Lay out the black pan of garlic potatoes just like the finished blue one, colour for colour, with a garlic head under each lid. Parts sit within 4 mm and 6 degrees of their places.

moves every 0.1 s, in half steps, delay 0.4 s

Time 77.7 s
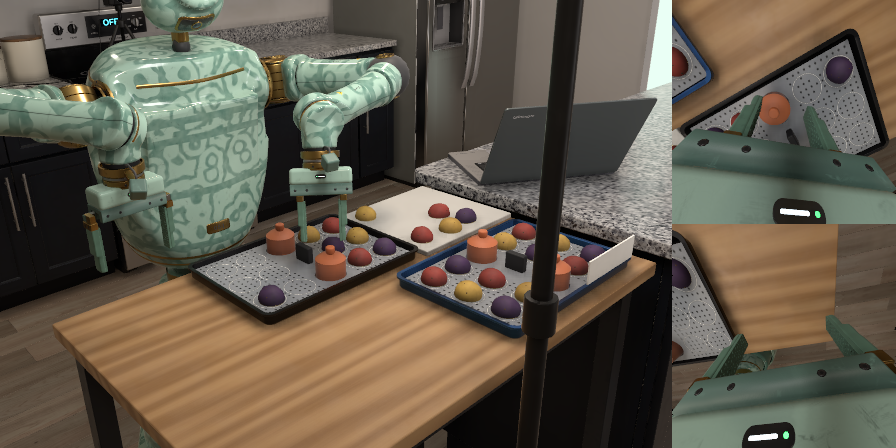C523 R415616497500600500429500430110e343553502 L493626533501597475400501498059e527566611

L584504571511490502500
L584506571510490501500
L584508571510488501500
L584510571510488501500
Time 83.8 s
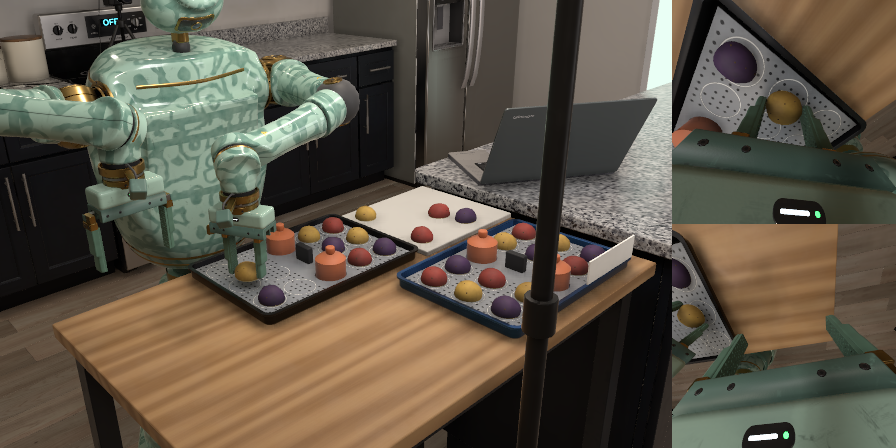C523 R415616497500600500429500430110e343553502 L453642525501600500409501541049e496576582

hold
L502498501500500500507
hold
hold
hold
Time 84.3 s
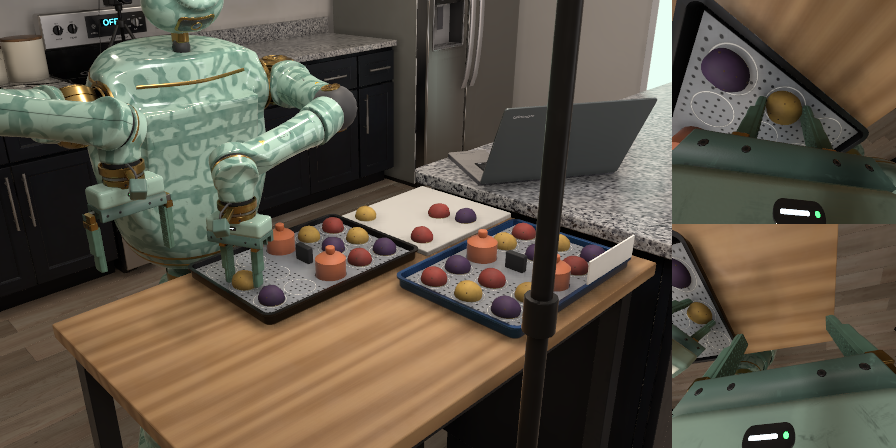C523 R415616497500600500429500430110e343553502 L452644525501600499409501542049e496577582

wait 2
L503480505498498499500
L512462511498494499500
L535456530500486500500
L560462550502476501500
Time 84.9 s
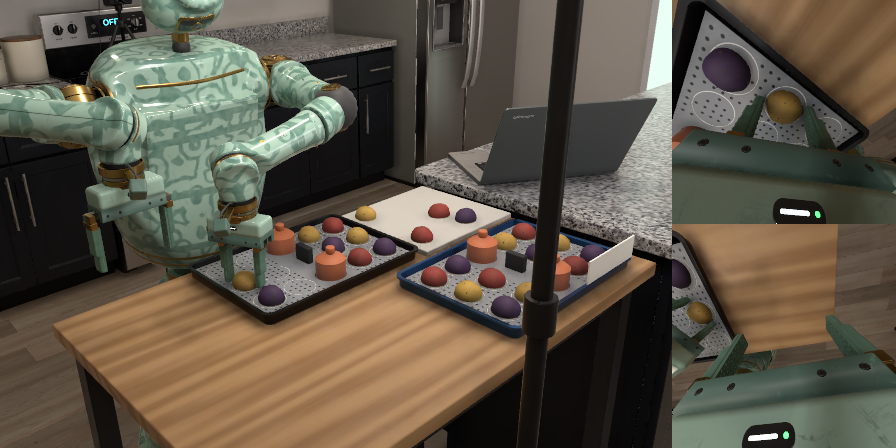C523 R415616497500600500429500430110e343553502 L452644525501600499409501542056e496577582

L575472563502468501500
L581480566502466501500
L581486568502466501500
L582490570501466498500
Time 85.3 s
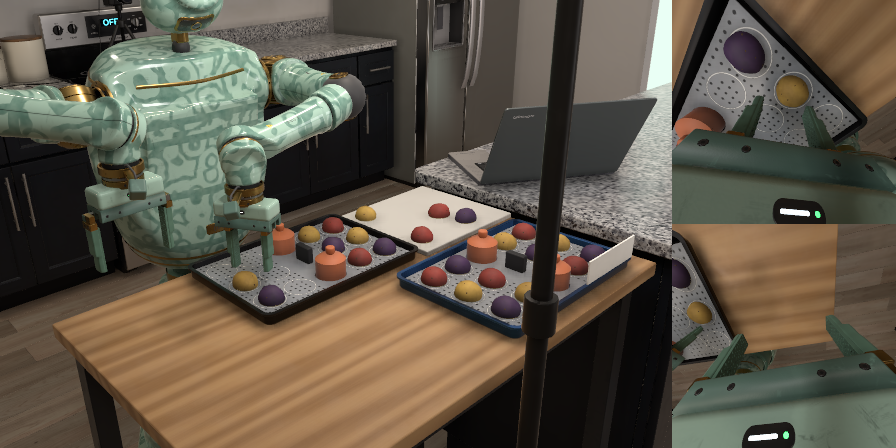C523 R415616497500600500429500430110e343553502 L459636530501600499405501532056e505570587

L582492570501464498500
L584494568502464501500
L584496568502464501500
L582498570503466500500
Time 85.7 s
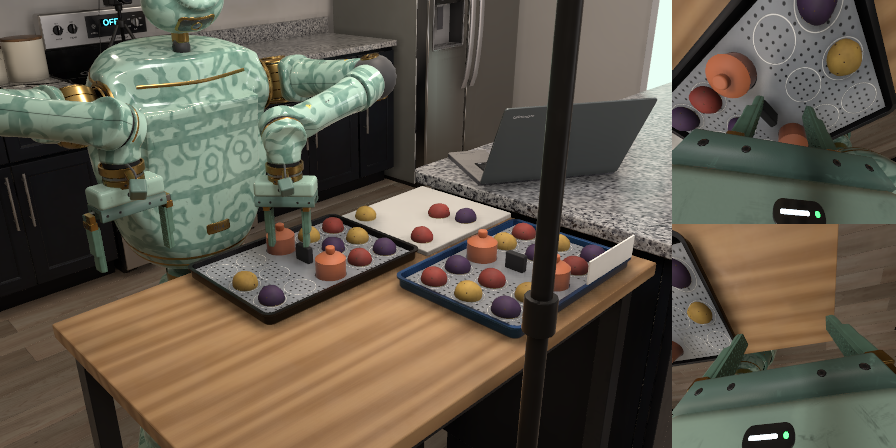C523 R415616497500600500429500430110e343553502 L477633545501600499400501507056e520564602

L582500570503466500500
L584500568502464501500
L584500568500464500500
L582500570501466498500
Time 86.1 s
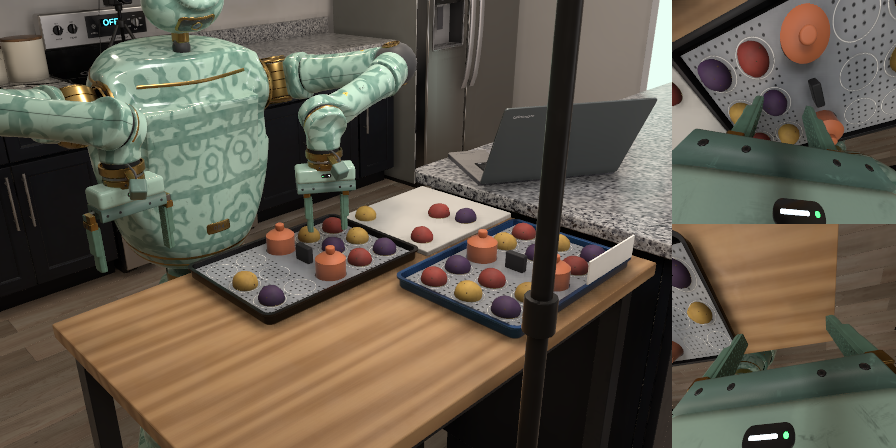C523 R415616497500600500429500430110e343553502 L495632559501600500402501481056e531562620

L582502570501466498500
L581504568502464501500
L584504568502464501500
L582504567501466498500
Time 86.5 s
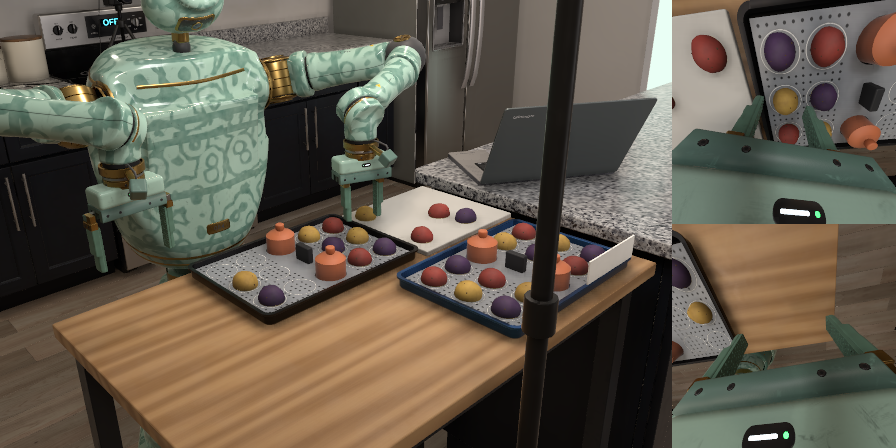C523 R415616497500600500429500430110e343553502 L512632573500600500410500456056e537562640

L581506568501466498500
L581508566500466500500
L579510564500468500500
L572512561501470498500
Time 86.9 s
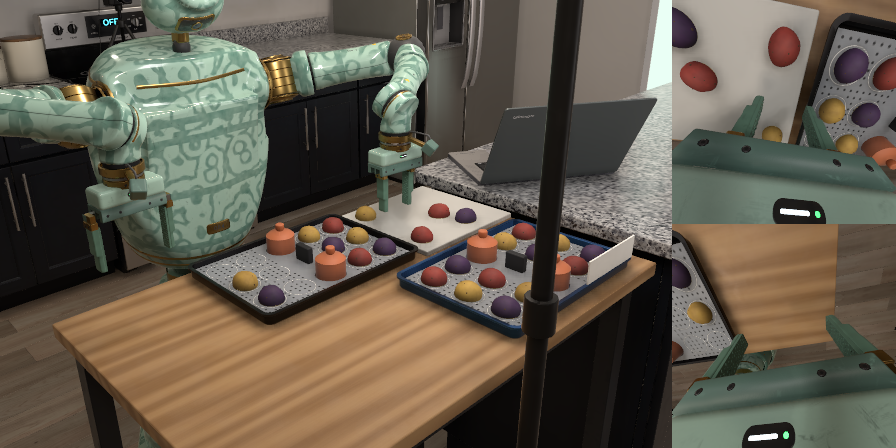C523 R415616497500600500429500430110e343553502 L528633585500600500422499437056e538564654

L558512549501474498500
L542512534501482498500
L521508518
L506504505500498500500
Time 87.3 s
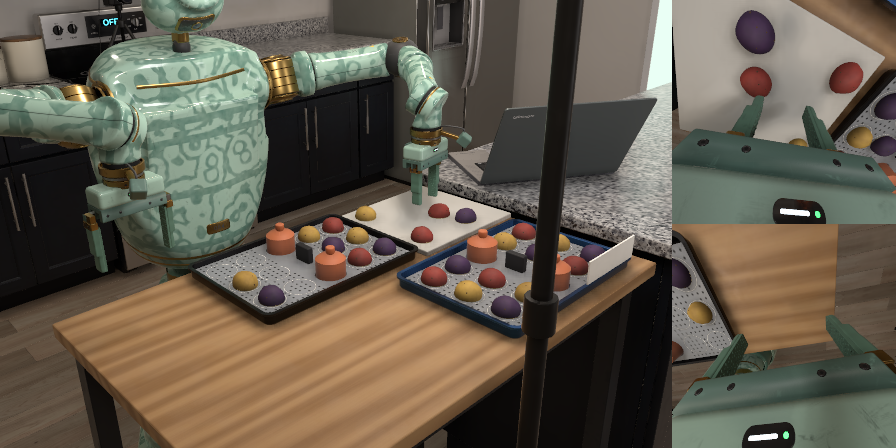C523 R415616497500600500429500430110e343553502 L547635600500600500442499418056e536568672

hold
hold
hold
hold
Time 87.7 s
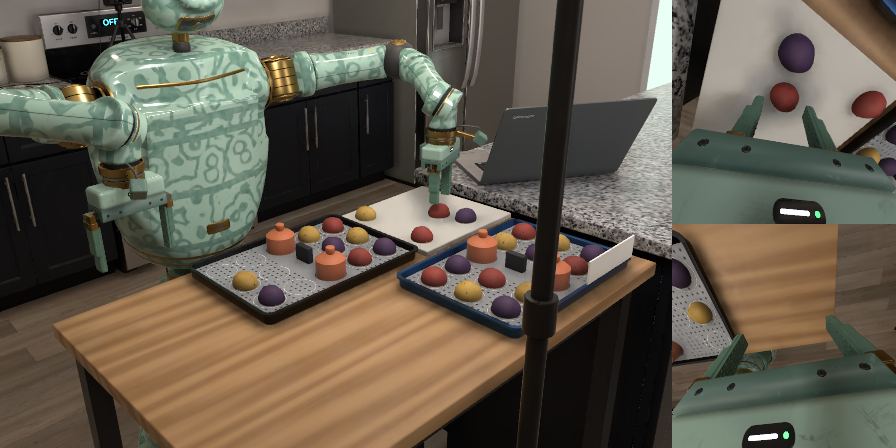C523 R415616497500600500429500430110e343553502 L553637605500600500449500414056e535569675

hold
L497498500
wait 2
L500500500
hold
L500510500
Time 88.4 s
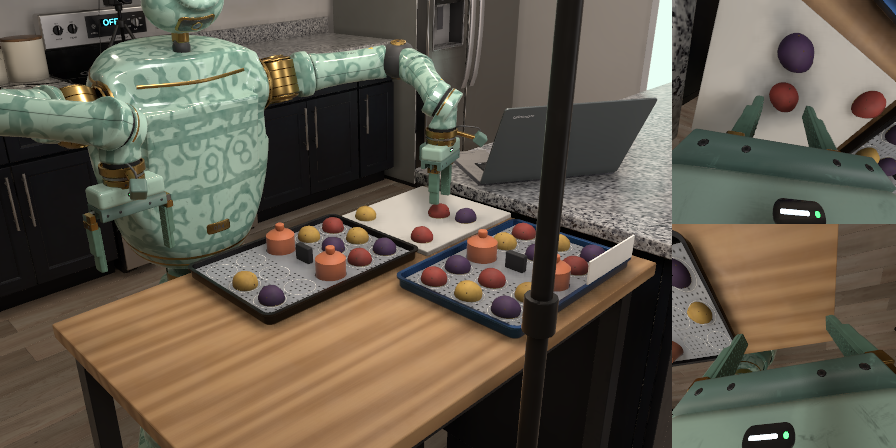C523 R415616497500600500429500430110e343553502 L553637605500600500449500414056e535569675

L500528500
L500540500
L500538500
L499528502
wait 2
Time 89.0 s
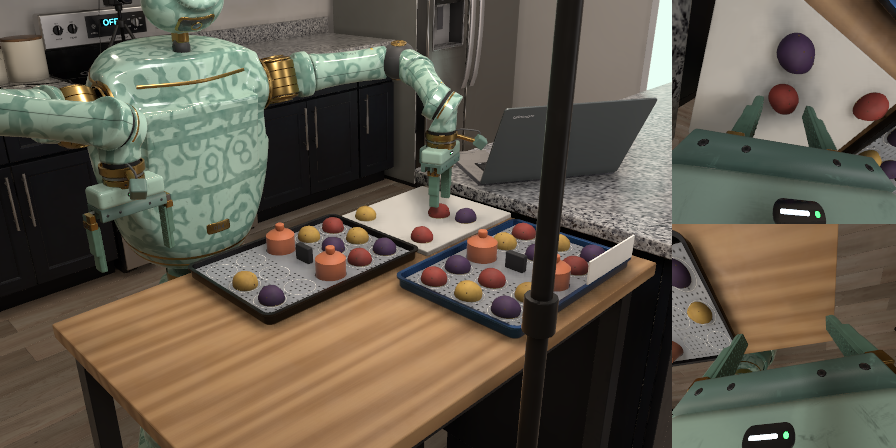C523 R415616497500600500429500430110e343553502 L553641605500600500449500414056e536571674

hold
L500498500501500498489
hold
hold
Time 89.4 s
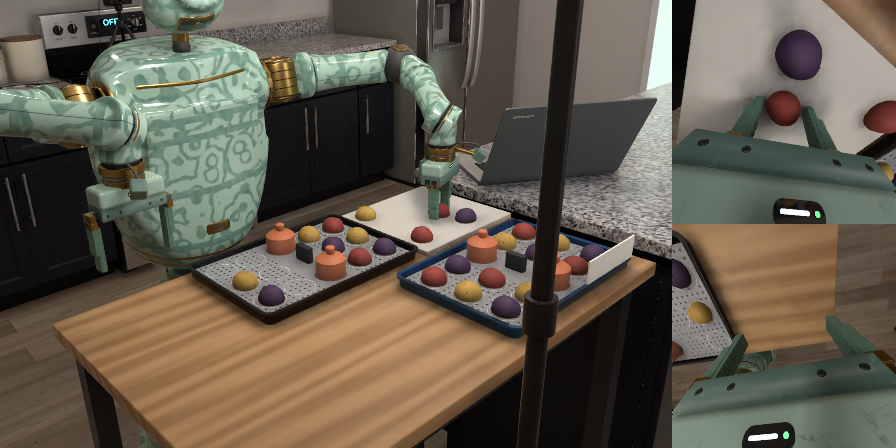C523 R415616497500600500429500430110e343553502 L553646605500600500449500414056e536572673

hold
hold
hold
L487482494500502500500
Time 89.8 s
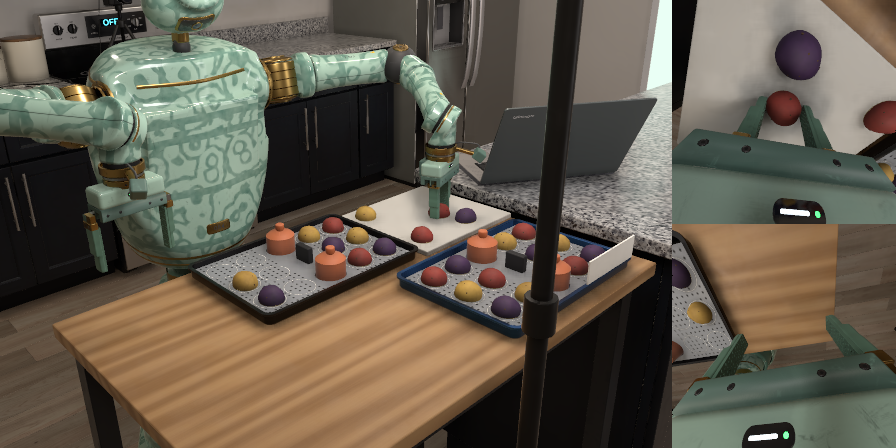C523 R415616497500600500429500430110e343553502 L553646605500600500449500414048e536572673

L471464485500508500500
L447456469500516500500e502476489
L426458457500522500500e505472473
L413462448500526500500
L409468446500526500500
L407472445500528500500
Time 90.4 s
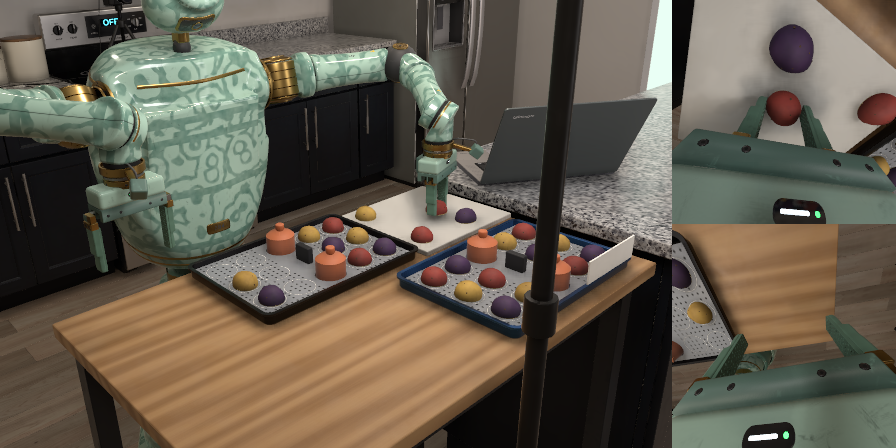C523 R415616497500600500429500430110e343553502 L548641602500600500446500416048e536570672

L404476445502528501500
L404478445500528503500
L404480445499528502500
L404484445500528500500
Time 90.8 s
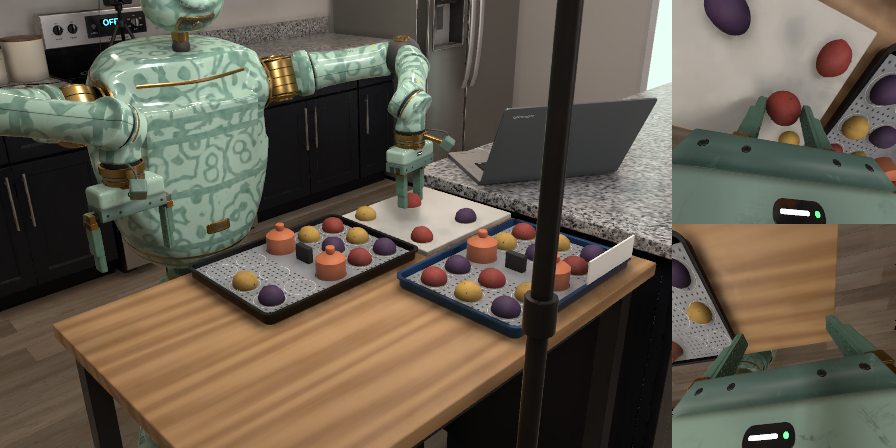C523 R415616497500600500429500430110e343552502 L530634592501600500431501428048e538564661

L404486442500528500500
L404488442499530502500
L403490444499530502500
L403492444499528502500
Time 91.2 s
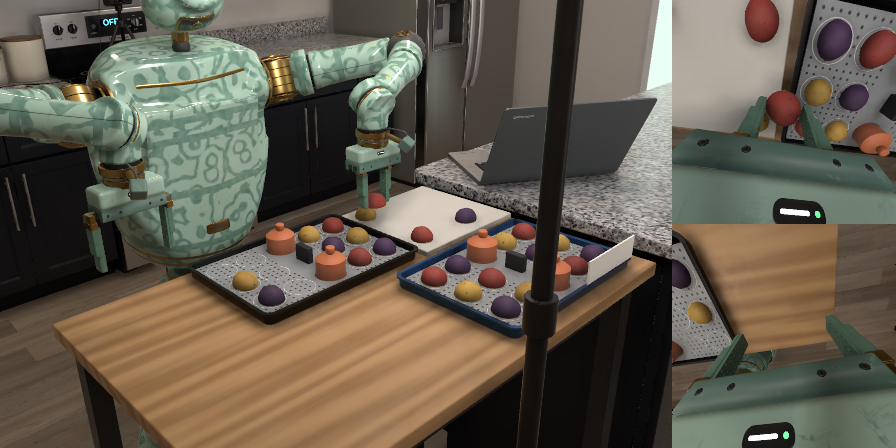C523 R415616497500600500429500430110e343552502 L510629580501600501417502444048e537559643

L404494442499528502500
L404498442500528500500
L404502442500528500500
L403506444499528502500
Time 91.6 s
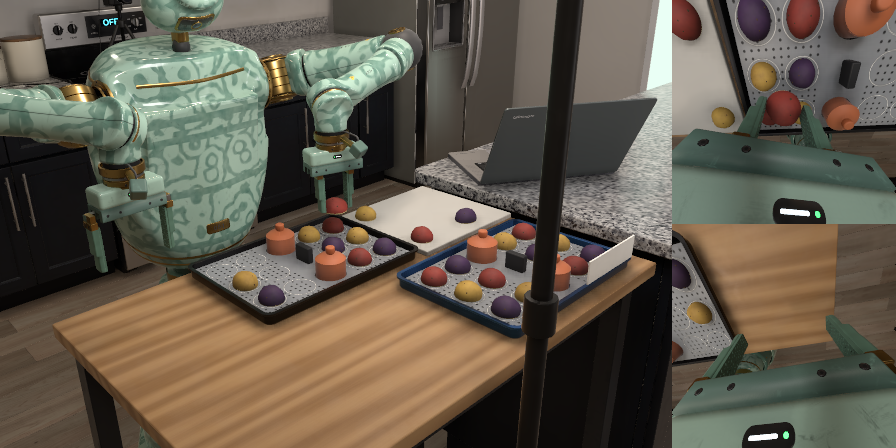C523 R415616497500600500429500430110e343552502 L489627568502600501407502463048e530556622

L404510442499528502500
L406518444499528502500
L409526446499528502500
L419536450499526502500
